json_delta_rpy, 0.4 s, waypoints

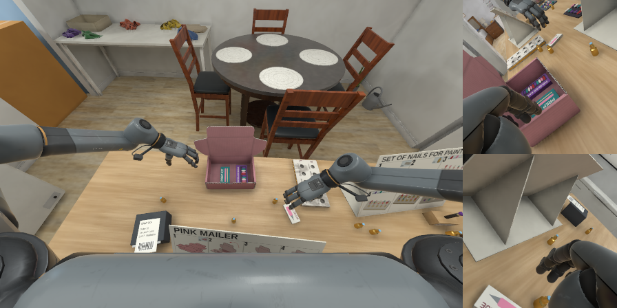R 326 -277 116, 1 0 -100, -27 96 0, 82, tips 17 -2 124, 28 96 125, 6 96 125, -17 96 121. L 491 220 135, 0 -1 -100, 0 100 -1, 96, tips 17 12 122, 29 -106 124, 6 -107 125, -18 -107 121. Base. Head 0 54. Camera 122 0 724, 58 0 -81, 0 -100 0

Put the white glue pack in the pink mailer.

{"right": {"position": {"x": -13.5, "y": 2.5, "z": -19.8}, "rotation": {"roll": 0.2, "pitch": 0.3, "yaw": 0.3}, "grip": 0.86, "thumb": {"thumb_x": 0.1, "thumb_y": 0.0, "thumb_z": 0.0}, "index": {"index_x": -0.4, "index_y": 0.2, "index_z": -0.1}, "middle": {"middle_x": 0.0, "middle_y": 0.2, "middle_z": 0.0}, "ring": {"ring_x": 0.3, "ring_y": 0.2, "ring_z": 0.0}}, "left": {"position": {"x": 0.3, "y": -0.2, "z": 0.0}, "thumb": {"thumb_x": 0.1, "thumb_y": -0.2, "thumb_z": 0.1}, "index": {"index_x": 0.0, "index_y": -0.3, "index_z": 0.0}, "middle": {"middle_x": 0.0, "middle_y": -0.3, "middle_z": -0.6}, "ring": {"ring_x": 0.1, "ring_y": -0.2, "ring_z": -0.1}}, "head": {"pan": -0.1, "tilt": -0.1}}
